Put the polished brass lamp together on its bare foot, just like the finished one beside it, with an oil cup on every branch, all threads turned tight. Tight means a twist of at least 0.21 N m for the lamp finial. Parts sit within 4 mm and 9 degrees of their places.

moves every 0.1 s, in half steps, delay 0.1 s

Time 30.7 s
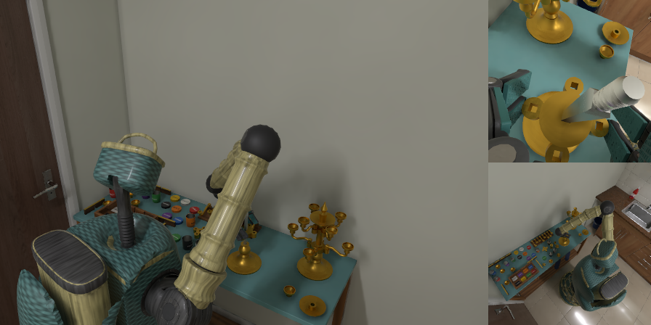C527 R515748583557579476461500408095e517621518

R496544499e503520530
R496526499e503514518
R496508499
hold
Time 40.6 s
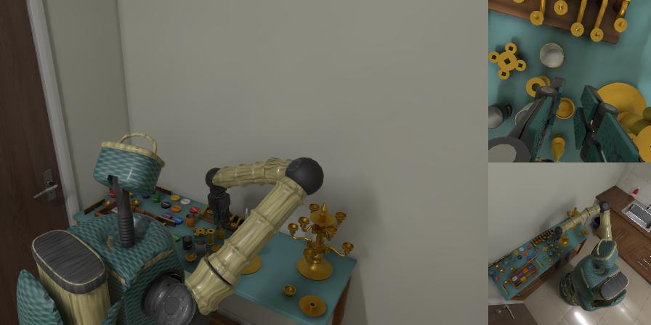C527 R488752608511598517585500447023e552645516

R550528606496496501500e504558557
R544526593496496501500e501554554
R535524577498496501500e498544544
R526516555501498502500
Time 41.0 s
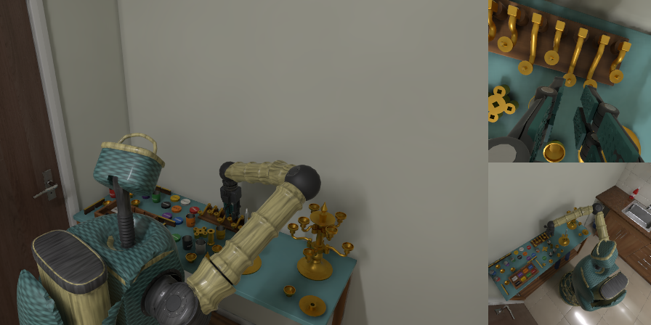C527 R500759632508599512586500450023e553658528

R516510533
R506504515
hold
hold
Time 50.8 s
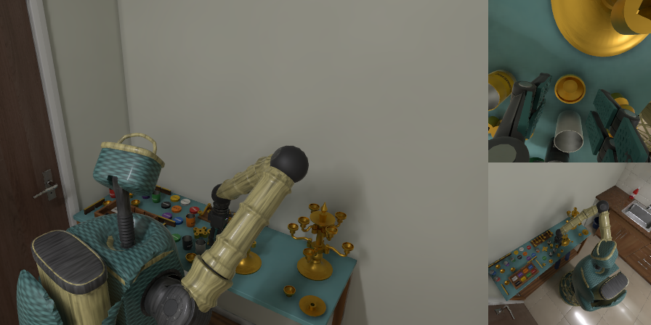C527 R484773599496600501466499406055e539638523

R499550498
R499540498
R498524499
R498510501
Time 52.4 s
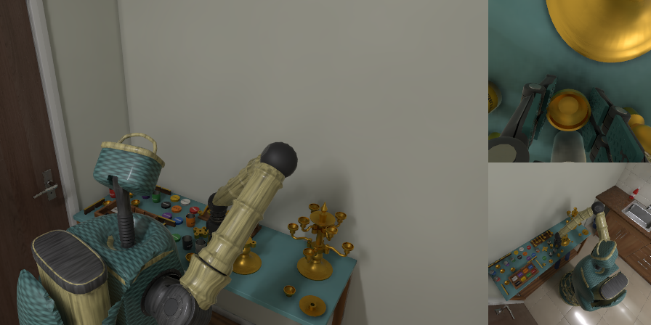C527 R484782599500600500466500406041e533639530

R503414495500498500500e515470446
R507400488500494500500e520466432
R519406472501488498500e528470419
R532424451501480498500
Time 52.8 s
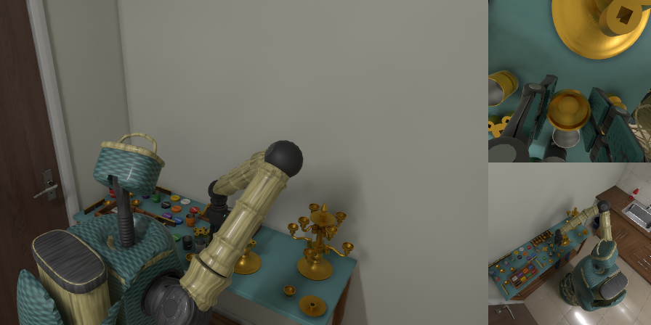C527 R485764597500600500468500405041e536632518

R548436430501472498500
R556440415499468498500e563492380
R560448405499468498500e569506372
R562460405501468498500e564514369
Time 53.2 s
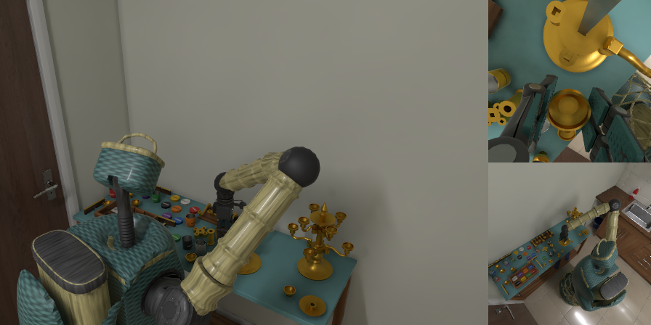C527 R494749583501600502486502401041e546628496

R555472417501472498500e551518383
R544480431499476498500e540520403
R532488451499484498500e526516434
R518494470498490501500
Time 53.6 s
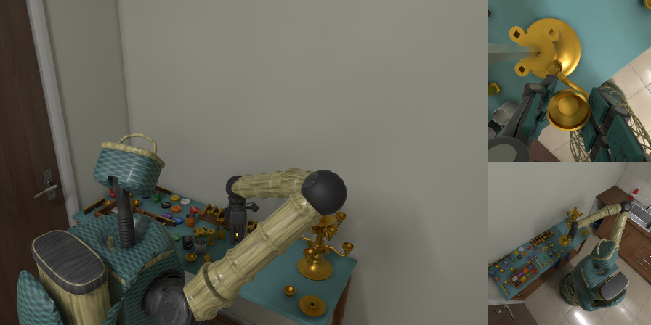C527 R505742565502600504507504400041e558632470

R509498487
hold
hold
hold
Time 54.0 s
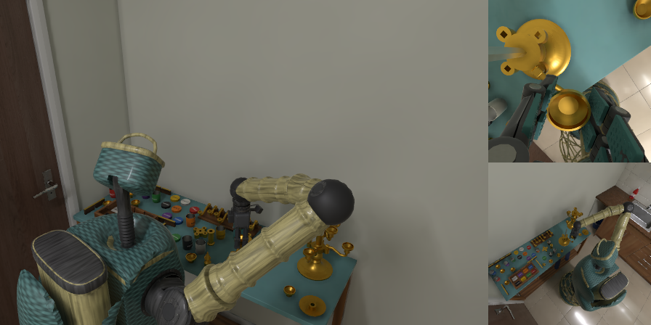C527 R508741561501600504511504401041e561634465

R487502491
R476506482
R470514477499500498500
R475520480e495496510
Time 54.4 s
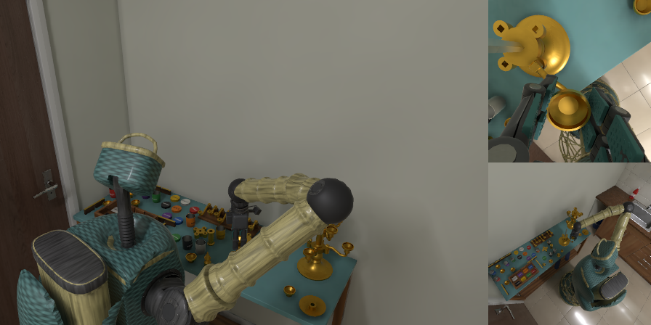C527 R505742560501600504511503401041e559633465

R485526490
R495528497
R500526500
R499520502
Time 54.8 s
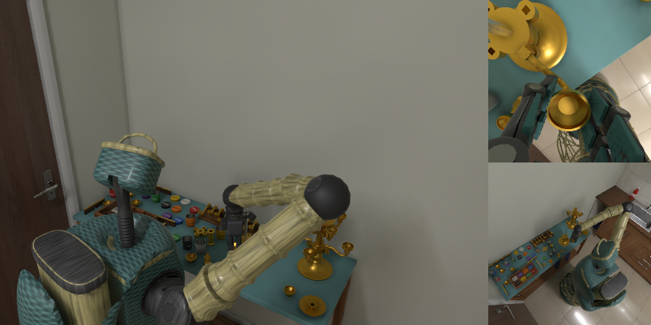C527 R502748557502600503511503401041e558632468

hold
hold
R501502504
hold
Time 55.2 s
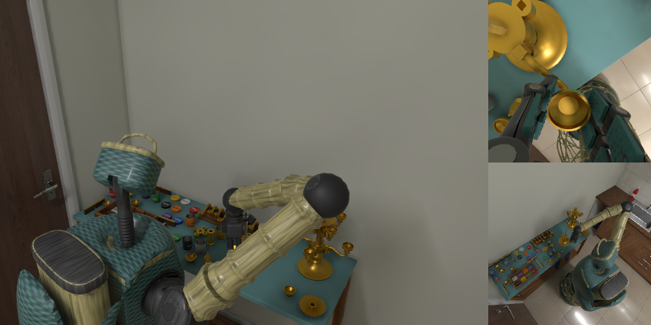C527 R502750557502600503511503401041e558632470

R501500502500500500512
hold
hold
hold
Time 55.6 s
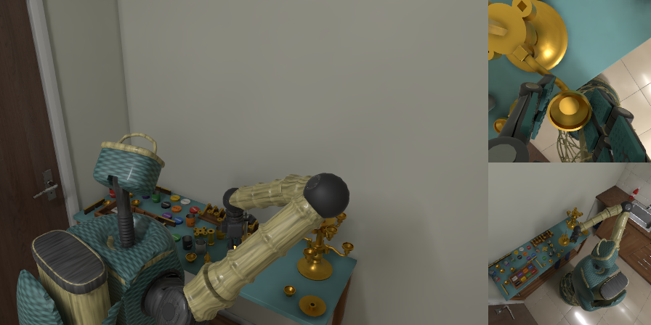C527 R502750557502600503511503401053e559632470

R499498498
R499486498
R498468501e501498481
R495446506500498500500e497496476
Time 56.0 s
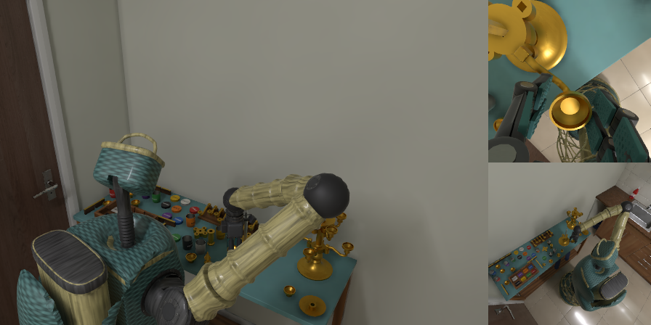C527 R502750557502600503511503401053e558632469

R490436517500496500500e491490484
R481448543499488498500e483486522
R472472569499482496469e478488567
R464492596499478496500e473492602
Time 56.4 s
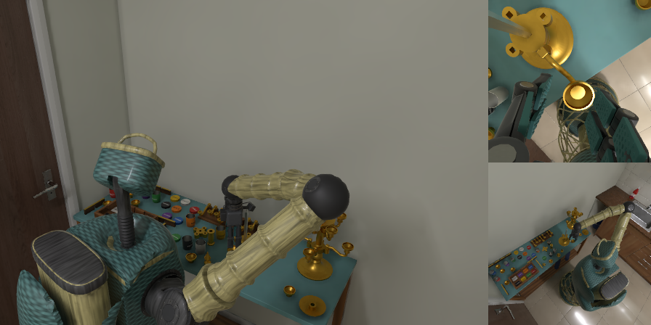C527 R500737561502600504516503401053e556630468

R457502610501474496500e468500620
R455510615503470495500e466508625
R455516615503470495500e465516621
R455520615503470495500e465522616
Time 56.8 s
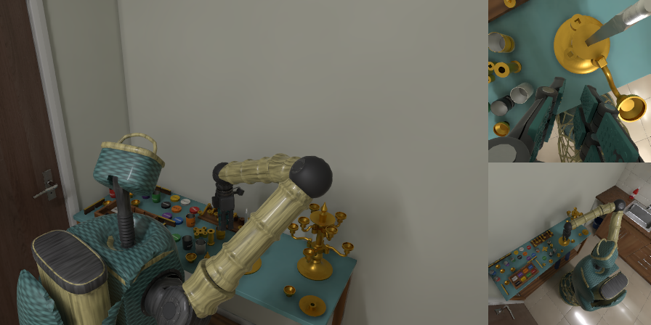C527 R493737580505600503531502405022e550630491

R455524615503470495500e464528613
R456528613505472496500e462532607
R456532613505472496500e461536603
R458534612505470496500e460542599
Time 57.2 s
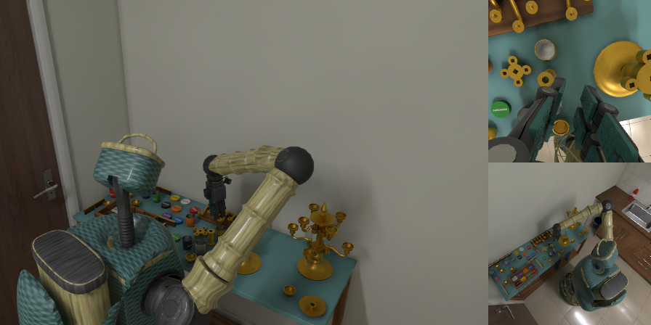C527 R482742608508600506553501415022e542636516

R455538611505470496500e460548597
R455540611505470496500e457552594
R457540610505472496500e455554588
R459540610507472496500e454558584
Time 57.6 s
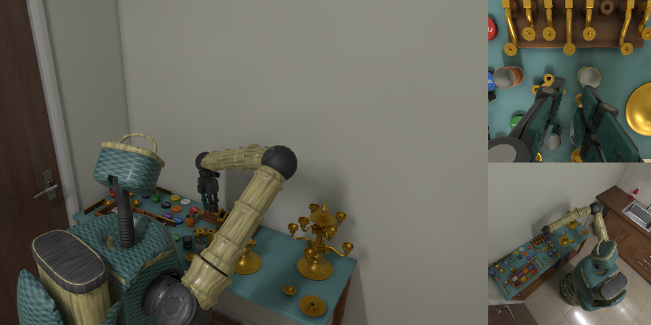C527 R473749632509599509570500429022e533646538

R460540605507472496500e455558576
R464536592505474496500e458554564
R471528577506480498500e465546552
R480518554506486498500e477530534
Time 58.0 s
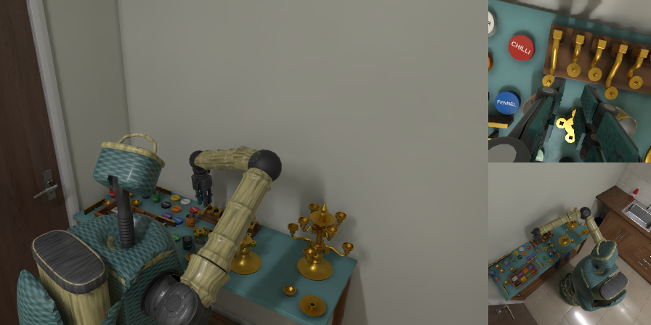C527 R465758654509599513583499444022e523658555

R488510531504492499500
R496504514
R499502504502498499500
hold
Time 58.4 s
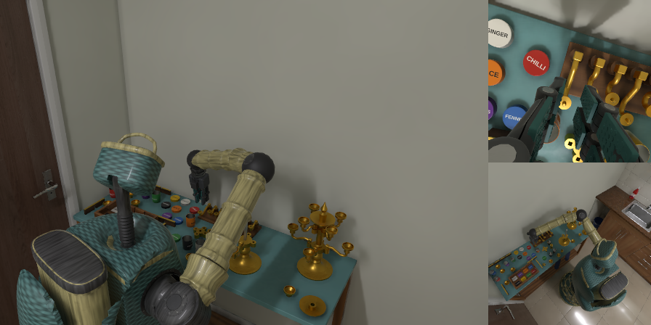C527 R462760662509598515587500450022e519663560

hold
R505504511
R513510523
R522522539
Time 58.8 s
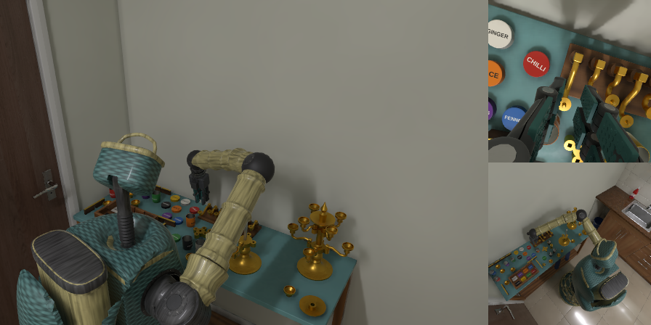C527 R462761663509598516587500451022e519664560

R526534547e500544523
R519548536
R512554519
R504548507
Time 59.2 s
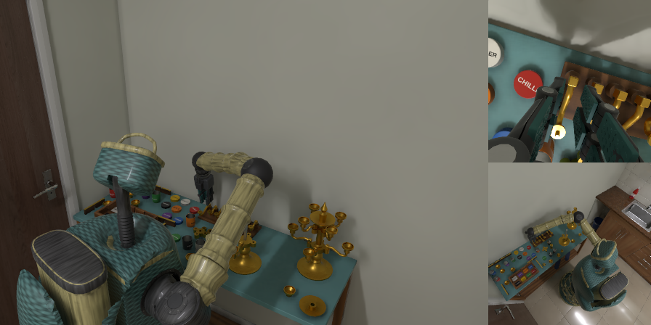C527 R467768671509598515587500451022e519672565

R500538500
R499526498e506516505
R500512500e507512502
R500504500e504504499
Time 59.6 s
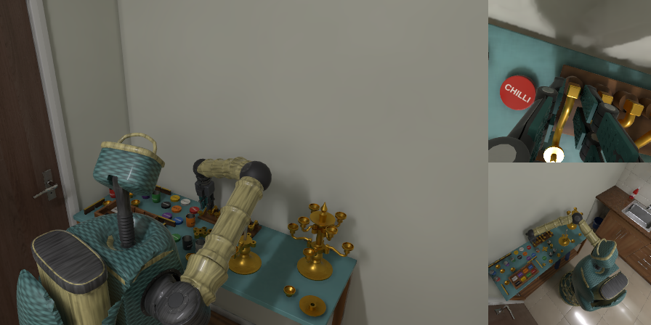C527 R468776672509598516587500451022e518676567

R500500500500498500477
R498500501
hold
hold
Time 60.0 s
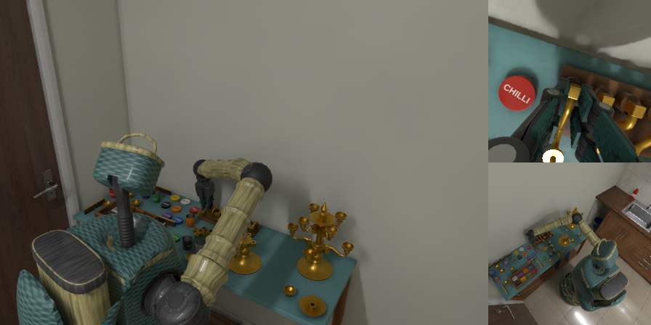C527 R468777672509598516587500451013e519677567

hold
R500496500
R499490498
R499480498
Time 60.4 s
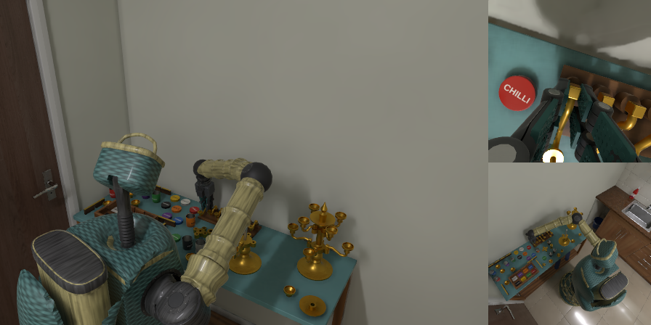C527 R468777672509598516587500451013e519677567

R499474498
R499466498
R499458496
R505436490500498500500e511470480
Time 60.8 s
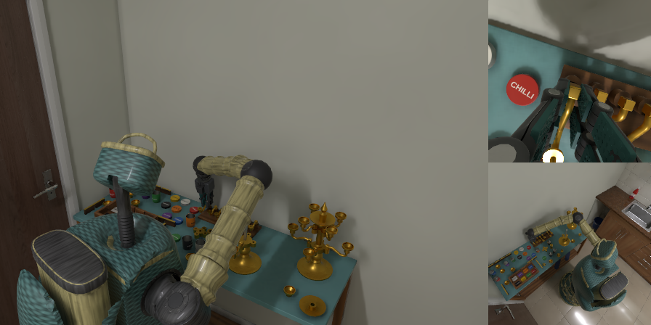C527 R467771672509598516587500452013e519673566

R513420480500492500500e526464467
R533426455501482502500e552458449
R551446431498472501500e576462434
R564454413498464501500e595470420
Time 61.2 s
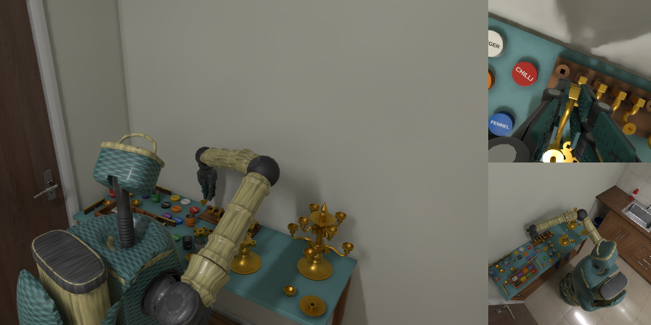C527 R472756665508598517592500460013e524666559

R572458404496460501500e603478410
R573458400496458501500e600484402
R571458400496458501500e596490399
R571460400496458501500e591498398
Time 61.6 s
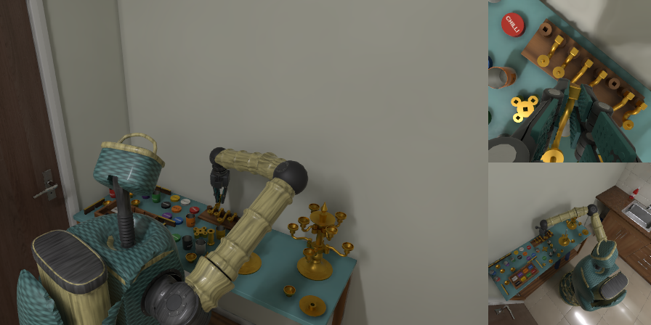C527 R485748647503598518599500485013e545660539

R571458402496458501500e586502396
R573460401496458499500e579508393
R571458402498458499500e572512391
R571458400498458499500e567516389
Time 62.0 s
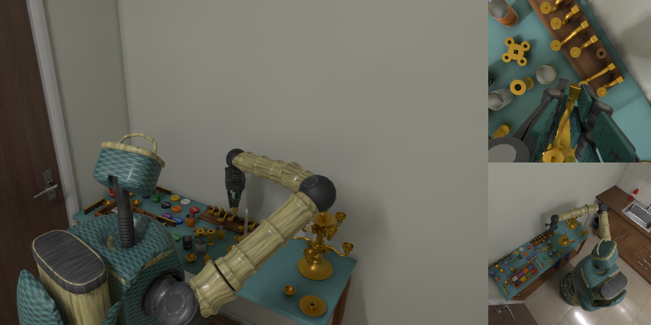C527 R502738623497599517598500519013e564660517

R573458400496458499500e563520388
R573460400496458499500e555522388
R570462398496456499500e548526388
R567468395496452499500e544530387
